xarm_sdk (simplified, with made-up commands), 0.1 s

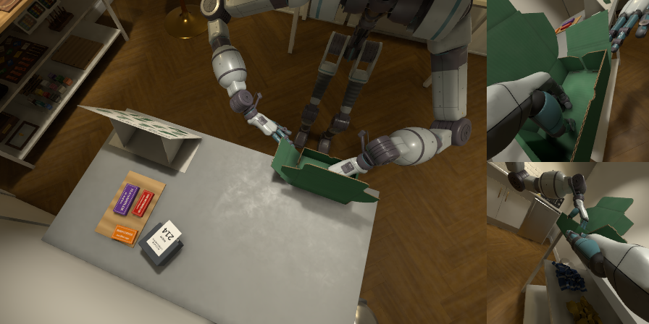R 539 -226 818, 18 37 -91, 40 82 41, 33, tips 72 128 92, 38 175 121, 6 187 129. L 645 69 873, -1 0 -100, -70 71 1, 25, tips 21 -35 153, 30 -79 154, 5 -82 154. Base. Camera 1076 -120 1893, -34 -18 -93, -36 93 -5
right.set_servo_cartesian([539.0, -225.9, 817.7, 155.7, 0.2, 154.2])
right.set_gripper_position(235)
right.move_thumb(72.0, 127.9, 91.7)
right.move_index(37.8, 175.5, 121.4)
right.move_middle(6.2, 186.8, 128.8)
left.set_servo_cartesian([644.8, 69.1, 872.6, 179.6, -0.2, -135.5])
left.set_gripper_position(179)
left.move_thumb(21.0, -34.7, 152.7)
left.move_index(29.6, -78.6, 153.8)
left.move_middle(5.5, -81.7, 153.9)
base.move(0.0, 0.0, 0.0)

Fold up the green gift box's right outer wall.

right.set_servo_cartesian([549.8, -205.4, 843.0, 158.4, 0.1, 159.0])
right.set_gripper_position(250)
right.move_index(37.9, 177.2, 119.5)
right.move_middle(6.2, 189.8, 125.9)
left.set_servo_cartesian([645.3, 68.8, 862.5, 179.9, -0.2, -135.6])
left.set_gripper_position(189)
left.move_thumb(21.9, -35.1, 152.8)
left.move_index(29.6, -81.4, 154.6)
left.move_middle(5.5, -81.8, 153.9)
